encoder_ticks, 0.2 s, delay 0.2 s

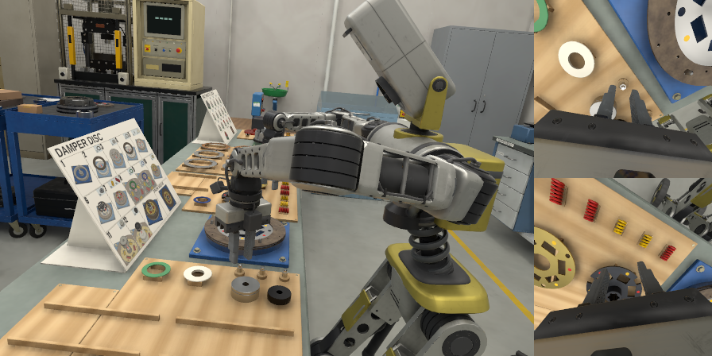R joints 77 85 -75 121 -90 92 1, 340 -365 69, 0 0 -100, -57 82 0, 50. L joints 106 28 -112 105 101 -73 17, 416 88 50, 0 0 -100, -82 -57 0, 26. Torso joints 385. Base. Camera 412 813 457, -5 -95 -30, -100 3 8
2923,3018,1196,3425,1026,3097,2059,50,3257,2365,774,3239,3194,1217,2243,26,385,0,0,2048

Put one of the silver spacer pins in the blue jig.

2924,3018,1196,3425,1026,3097,2059,50,3246,2362,770,3235,3185,1224,2244,26,385,0,0,2048
